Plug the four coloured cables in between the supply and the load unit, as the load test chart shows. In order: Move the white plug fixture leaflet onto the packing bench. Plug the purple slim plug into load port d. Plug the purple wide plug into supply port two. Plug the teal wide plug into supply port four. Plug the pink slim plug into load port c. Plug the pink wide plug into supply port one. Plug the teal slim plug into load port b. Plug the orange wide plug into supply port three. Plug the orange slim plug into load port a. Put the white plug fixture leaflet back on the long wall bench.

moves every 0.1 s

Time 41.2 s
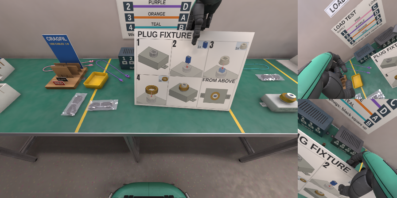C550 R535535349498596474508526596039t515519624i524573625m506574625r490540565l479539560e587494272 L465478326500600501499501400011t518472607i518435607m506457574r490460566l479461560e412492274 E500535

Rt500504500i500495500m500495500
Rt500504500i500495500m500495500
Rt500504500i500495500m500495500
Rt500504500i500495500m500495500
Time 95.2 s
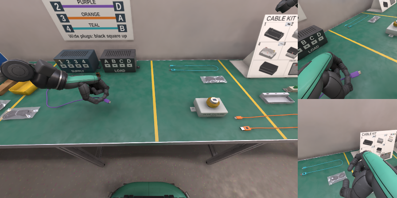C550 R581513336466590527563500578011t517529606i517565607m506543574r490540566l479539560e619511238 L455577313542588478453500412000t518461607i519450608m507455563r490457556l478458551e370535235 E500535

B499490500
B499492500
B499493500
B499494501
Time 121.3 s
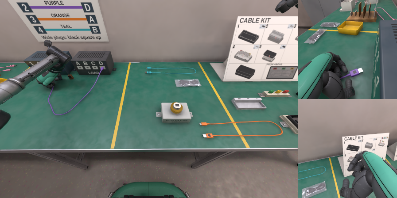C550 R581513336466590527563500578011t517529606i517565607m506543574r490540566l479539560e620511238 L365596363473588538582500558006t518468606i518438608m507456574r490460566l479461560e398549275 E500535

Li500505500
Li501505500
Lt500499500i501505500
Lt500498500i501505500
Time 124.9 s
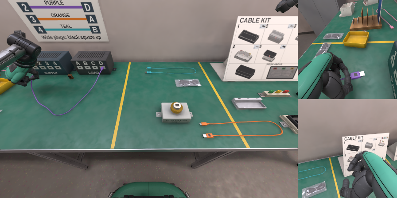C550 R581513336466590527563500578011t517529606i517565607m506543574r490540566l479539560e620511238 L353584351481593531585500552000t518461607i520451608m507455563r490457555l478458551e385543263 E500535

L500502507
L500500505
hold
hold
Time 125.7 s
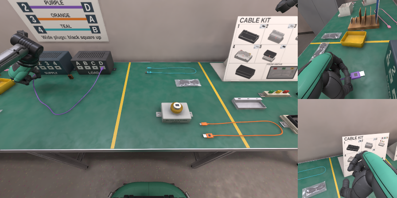C550 R581513336466590527563500578011t517529606i517565607m506543574r490540566l479539560e620511238 L353584354481593532586500551000t518461607i520451608m507455563r490457555l478458551e387543266 E500535

L498500511501502501500
L498500514501502501500
L499500512501501501500
L499499508501501501500
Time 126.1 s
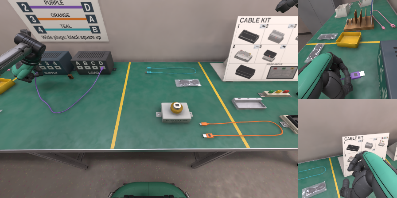C550 R581513336466590527563500578011t517529606i517565607m506543574r490540566l479539560e620511238 L352585359481592533587500550000t518461607i520451608m507455563r490457555l478458551e390543269 E500535

L500499504
hold
L500500500501500500500
hold
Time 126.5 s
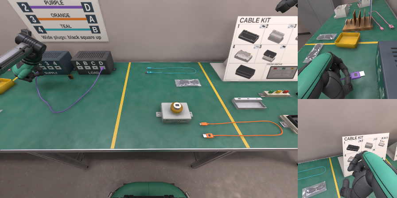C550 R581513336466590527563500578011t517529606i517565607m506543574r490540566l479539560e620511238 L352585359481592534587500549000t518461607i520451608m507455563r490457555l478458551e391543270 E500535

hold
L500499506
L500499511
L501499514
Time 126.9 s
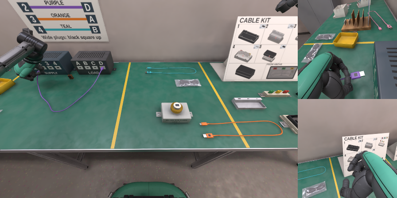C550 R581513336466590527563500578011t517529606i517565607m506543574r490540566l479539560e620511238 L352585362481592534587500549000t518461607i520451608m507455563r490457555l478458551e393543273 E500535

L500499513500500500500
L500499511
L500499509500500500500
L500499507
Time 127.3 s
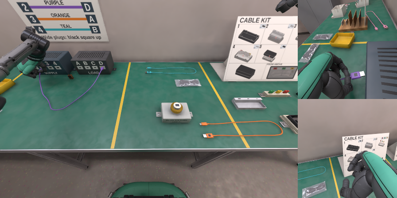C550 R581513336466590527563500578011t517529606i517565607m506543574r490540566l479539560e620511238 L352584367481592534587499549000t518461607i520451608m507455563r490457555l478458551e400541279 E500535

L500499505500502500500
L498499503500506500500
L495500501500510500500
L494500500500511500500
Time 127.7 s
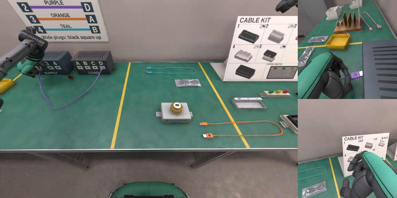C550 R581513336466590527563500578011t517529606i517565607m506543574r490540566l479539560e620511238 L351584368485592535591500541000t518461607i520451608m507455563r490457555l478458551e399541278 E500535

L495500501500511500500
L496500502500512500500e485499487
L495499502501512500500
L494499502501512500500
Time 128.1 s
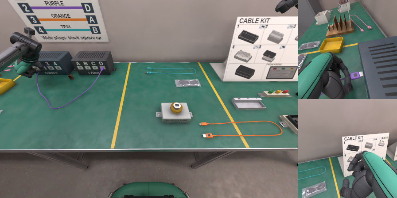C550 R581513336466590527563500578011t517529606i517565607m506543574r490540566l479539560e620511239 L349584369490592538597500525000t518461607i520451608m507455563r490457555l478458551e392542272 E500535

L495501503500511500500
L497501503500507500500
hold
hold
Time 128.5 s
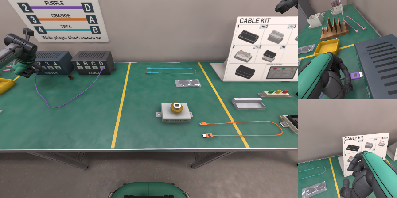C550 R581513336466590527563500578011t517529606i517565607m506543574r490540566l479539560e620511239 L349584369493592538599500517000t518461607i520451608m507455563r490457555l478458551e390542269 E500535

hold
hold
hold
L501500504501499499500
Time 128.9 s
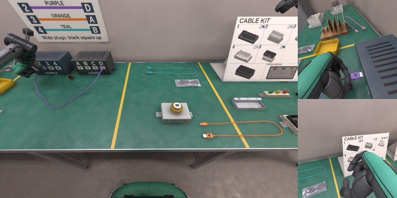C550 R581513336466590527563500578011t517529606i517565607m506543574r490540566l479539560e620511239 L348584369493592538599500517000t518461607i520451608m507455563r490457555l478458551e390542269 E500535

L502501505501497499500
L502501507502497500500
L502501508502497500500
L502501509502498500500
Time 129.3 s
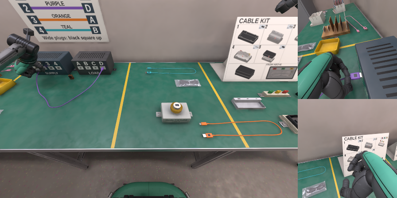C550 R581513336466590527563500578011t517529606i517565607m506543574r490540566l479539560e620511239 L349585370492591540598499521000t518461607i520451608m507455563r490457555l478458551e391542271 E500535

L502501509
L501501507500499500500
hold
Lt503481487
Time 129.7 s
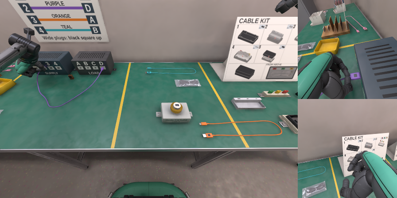C550 R580513336466590527563500578011t517529606i517565607m506543574r490540566l479539560e620511239 L349584371492591541598499522000t518461607i520450608m507455563r490457555l478458551e392542273 E500535

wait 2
Lt502486491i503511490m500500502r499501502l500501501
L501501504t500497497i500499497m499501503r500502506l501501503
L501500503t500505500i499490500m499501509r500501506l501503506
L500500502t500507501i499489500m500501505r500502508l501502507
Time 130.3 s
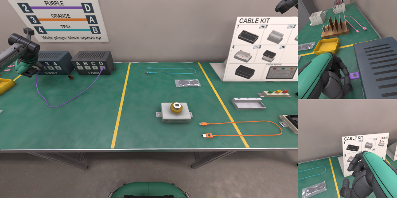C550 R581513336466590527563500578011t517529606i517565607m506543574r490540566l479539560e620511239 L349584371492591541598499521000t516462605i519445607m506456569r490458561l479460555e392542272 E500535

L499499500t501508501i499490501m500500503
L500497498t502507502i499496501m500500502
L500494497t502506501m500500504r500500502l500500501
L500489496t502504501i500501500m500500502r500500501
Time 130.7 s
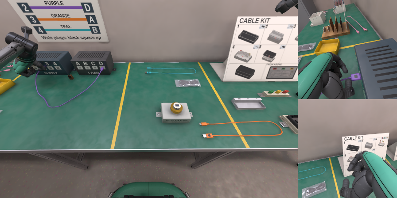C550 R581513336466590527563500578011t517529606i517565607m506543574r490540566l479539560e620511238 L348583370492591541598499521007t518469606i518438608m506456573r490460566l479461559e391542271 E500535

L500482491t500500501m500500502
L502475485500501500500t500498500
L505469480500504500500t499497500i500501500
L510465480500507500500m500500501
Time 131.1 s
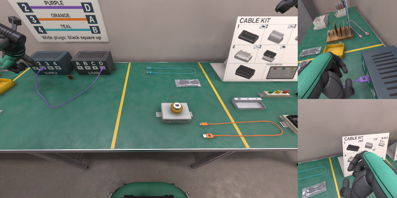C550 R581513336466590527563500578011t517529606i517565607m506543574r490540566l479539560e620511238 L350572364493591541598500518006t518468607i518439608m506456574r490460566l478461559e385540264 E500535

L518463481500510500500
L525462484500514499500e482486474
L531464485500517499500e485488477
L534466485500518500500e488491479
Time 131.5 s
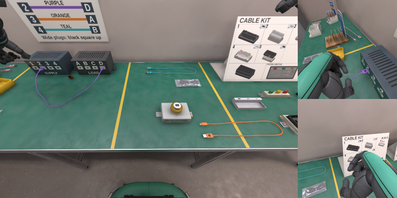C550 R581513336466590527563500578011t517529606i517565607m506543574r490540566l479539560e620511238 L359558358500591542600499501005t517468607i518439608m506456574r490460566l478461559e377535254 E500535

L537468485500519500500e490492481
L538469485500519499500
L538470485499519499500
L538469486500519499500
